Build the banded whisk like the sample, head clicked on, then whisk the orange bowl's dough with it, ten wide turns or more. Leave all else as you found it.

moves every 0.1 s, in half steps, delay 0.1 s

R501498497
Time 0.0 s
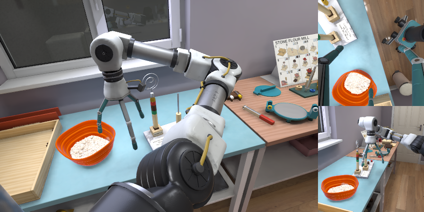C531 R457602379500600500445500416175t500404700i583548700m417548700e540558386

B499497497
B498490488
B495481475
B492470462
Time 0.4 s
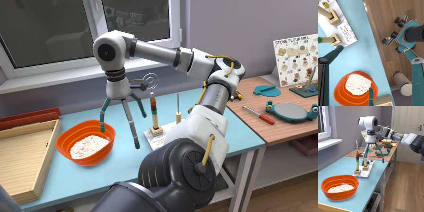C531 R463601381501600500442501418175t500404700i583548700m417548700e547559386

B489461450
B487453440
B485448432
B483444427
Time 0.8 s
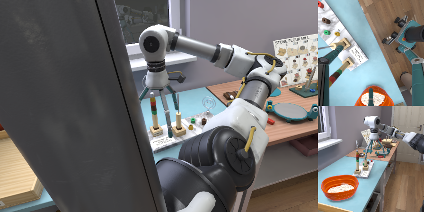C531 R501602396500600500429500429175t500404700i583548700m417548700e584559385

B482442423
B481441420
B481441420
B482443423
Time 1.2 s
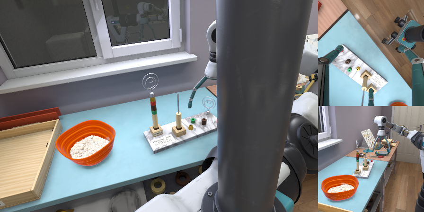C531 R554602403500600499415499447175t500404700i583548700m417548700e633559374

B484446429
B486451436
B488457444
B490466454
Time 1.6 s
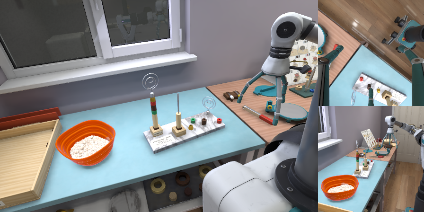C531 R599602400499600500407499464175t500404700i583548700m417548700e670558357

B493475466
B496484479
hold
hold
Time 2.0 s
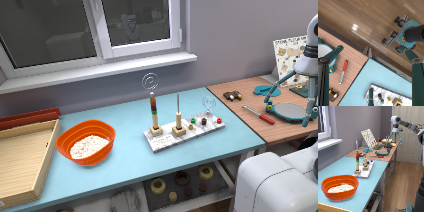C531 R615602396500600500404499471175t500404700i583548700m417548700e683557349

hold
hold
R504498498
hold
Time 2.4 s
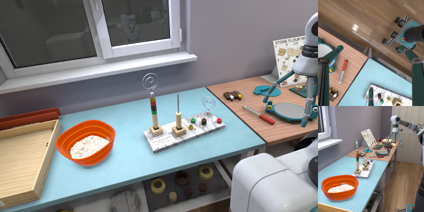C531 R614601396500600500404500470175t500404700i583548700m417548700e682558349

hold
hold
hold
hold
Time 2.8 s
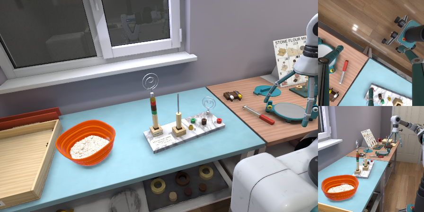C531 R614602396500600500404500471175t500404700i583548700m417548700e683558348

R469508515500494500500t500503500i497499500m503499500
R437518535500488500500t500509500i492496500m508496500
R399530558500484500500t500512500i490494500m510494500
R374536574500484500500t500511500i491494500m509494500
R362542581502484499500t500511500i491494500m509494500
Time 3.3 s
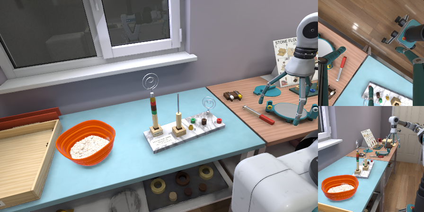C531 R605605402500600499406500465157t500415700i574543700m426543700e676550359

R357544584503484501500t500511500i491495500m509495500e404438615
R355544585503486501500t500511500i490495500m509495500e393444612
R353544586501486502500t500511500i490495500m510495500
R353544586501486502500t500511500i490494500m510495500
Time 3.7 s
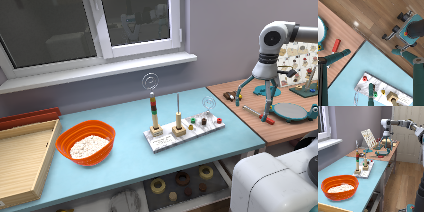C531 R583612415501600499410501457130t500429700i562536700m438536700e658540378

R353546586502486504500t500511500i491494500m510494500
R355546585504486503500t500511500i490494500m510494500
R355546585504486503500t500511500i490494500m510494500
R354548583503486501500t500512500i490494500m510494500
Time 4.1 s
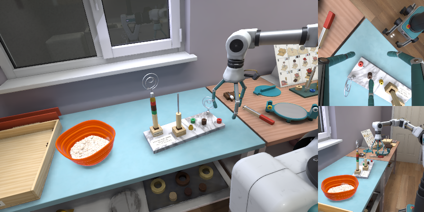C531 R560619428501600499413500451100t500444700i549528700m451529700e637538392

R356550582503486501500t500512500i490494500m510494500e351520566
R363552578503486501500t500512500i490494500m510494500
R378554569503486501500t500512500i489494500m510494500
R410558552504488503500t500512500i489494500m511494500
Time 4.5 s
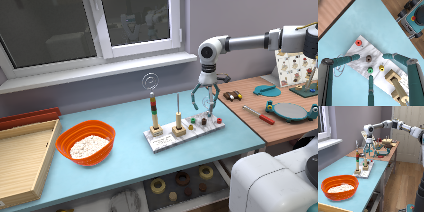C531 R535629442501600499418500443066t500462700i535520700m465520700e613542402

R444560531t500513500i489494500m511494500
R474544515t500506500i490494500m511494500
R490524503501498502500t500506500i495497500m505497500
Rt500503499i498499499m502499499
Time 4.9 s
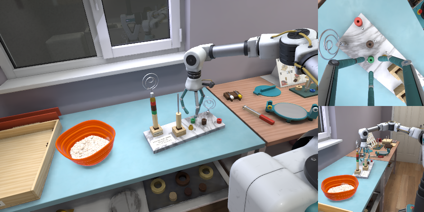C531 R528636446500600500419500441041t500473700i523513700m477514700e605547404

Rt500508498i493496498m506496498
Rt500501500i499499500m502499500
R499498498
R499502498t500497501m498501501
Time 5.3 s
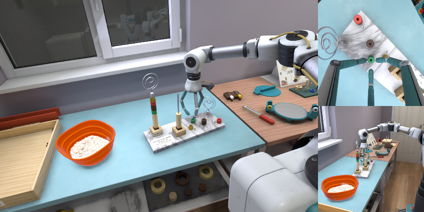C531 R528637446500600500420500440032t500478699i520511699m480511699e605547404

R499520498
R498542496t500499500
R498554496
R498552496
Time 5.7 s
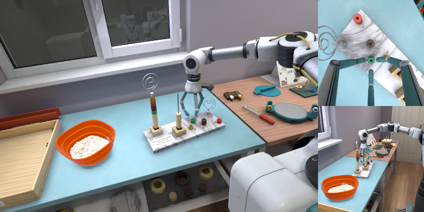C531 R528641446500600500420500440035t500476700i521512700m479512700e605550405

R499536498
hold
hold
hold
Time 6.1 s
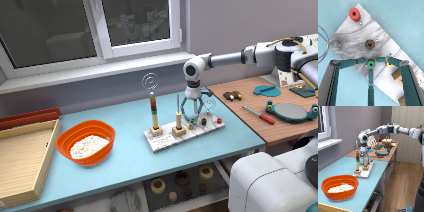C531 R528647446500600500420500440036t500476700i521512700m479512700e604552405

R498498496
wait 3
R498496496
R498494496
hold
hold
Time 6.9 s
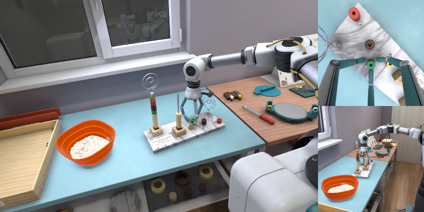C531 R528647446500600500420500440036t500476700i521512700m479512700e604552405

R498496496
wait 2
Rt500506500i495497500m505497500
Rt500511500i491495500m509495500
Rt500504499i494497499m506497499
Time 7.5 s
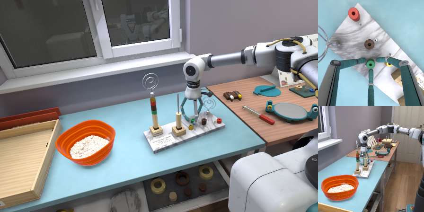C531 R528646446500600500420500440022t500483700i516509700m485509700e604552405

Rt500501500i499500500m501499500
Rt500504499i495497498m505497498
Rt500511497i488493496m512493496
Rt500515495i482490493m518490493
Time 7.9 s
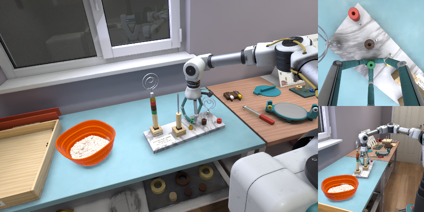C531 R528646446500600500420500440020t500484699i515508699m486508699e604552405

Ri482490493m518490493
R500478496
R499442494502502499500i483489493
R498402480502506499500
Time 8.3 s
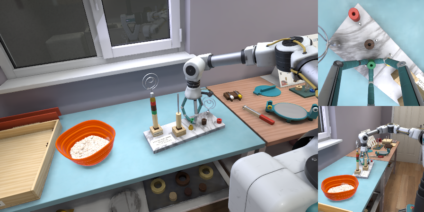C531 R528644446500600500420500441019t500485698i514509699m486508699e605551405

R499372457502510499500
R498358435500514500500e530426479
R496354418500514500500e531418474
R487354414499516498500
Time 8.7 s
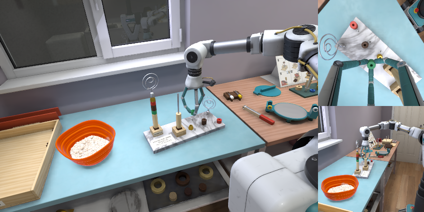C531 R528621436500600501416500446019t500485698i514508699m486508699e609539402

R473352419499516498500
R455352436497516499500
R435352456497516499500
R421360477497518499500
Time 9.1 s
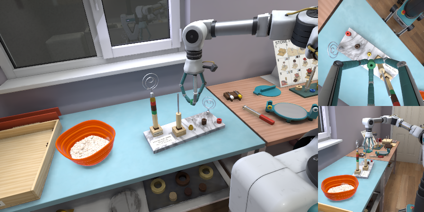C531 R523601428500600500412500453019t500485698i514508699m486508699e607527398

R410372490500516500500
R418406497500516500500
R438452500500512500500
R461488499
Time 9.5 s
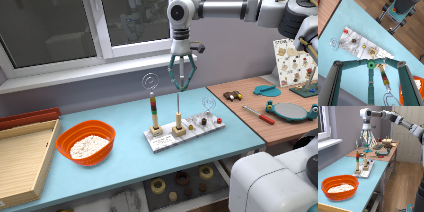C531 R509585426500600500408500462019t500485698i514508699m486508699e593521396

R481504499500504500500
hold
hold
Rt500512496i482490493m518490493
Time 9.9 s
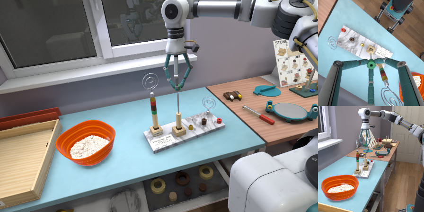C531 R508585426500600500407500463019t500485698i514508699m486508699e591521396

hold
hold
R499510498
R502520499
R502532499
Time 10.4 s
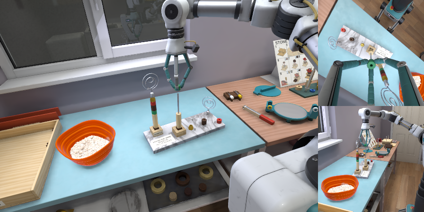C531 R508586427500600500407500463019t500485698i514509699m486508699e591522396

R499538498
R498554496
R498574496e505530513
R499588498
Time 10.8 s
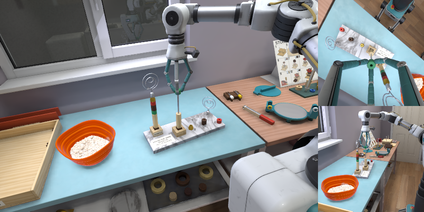C531 R508593427500600500407500463019t500485698i514509699m486508699e592525398

R499596498
R499598498
R498594496
R500574496
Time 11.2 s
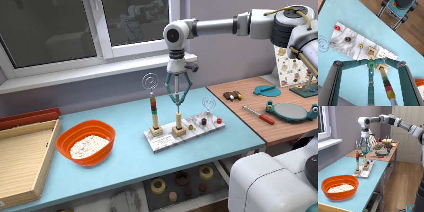C531 R508608427500600500407500463019t500485698i514509699m486508699e593531400

R498548496
R498524496
hold
hold
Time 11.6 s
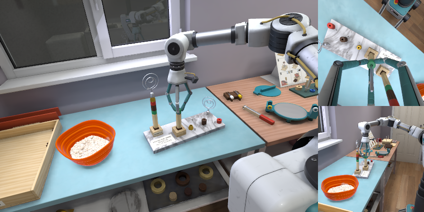C531 R508616427500600500407500463019t500485698i514509699m486508699e593534401

hold
hold
Rt500506499i491495497m509495497
R499490498t500501500i500500501m500500501
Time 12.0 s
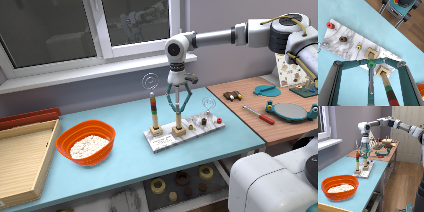C531 R508617427500600500407500463020t500484699i514509699m486508699e593534401

R499456498500494500500t500499500i501500500m499500500
R504424498500484500500t500499500i501501500m499501500
R527418508500462500500t500498499i501501499m499501499
R555442517500440500500t500497499i502501499m498501499
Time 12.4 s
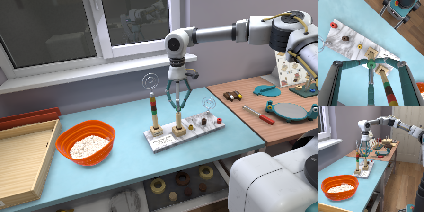C531 R509608427500600500410500456024t500483699i516510699m484510700e594531400

R585494530500420500500t500494500i505502500m495502500
R605540540500410500500m496501500
R613578543502406499500t500496501e593550503
R614596545502406499500m499501500
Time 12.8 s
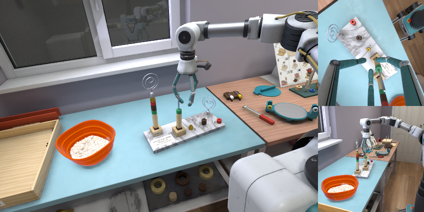C531 R523611433500600500438500421034t500477699i521512699m479512699e607535401

R609604540502408499500
R599606534500416500500
R573598524500434500500
R543584513500454500500
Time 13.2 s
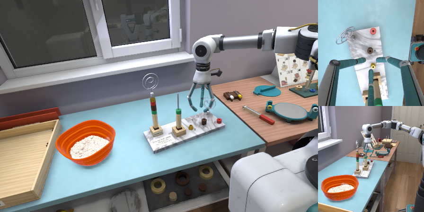C531 R539628440499600500479500402035t500476699i521512699m479512699e619544401

R518556504502474499500
hold
hold
hold
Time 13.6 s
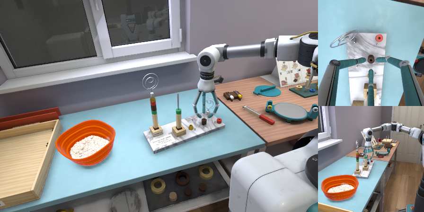C531 R541635441500600500491500400035t500476699i521512699m479512699e620548401

R499500498500500500500
hold
R499498498
R499500498
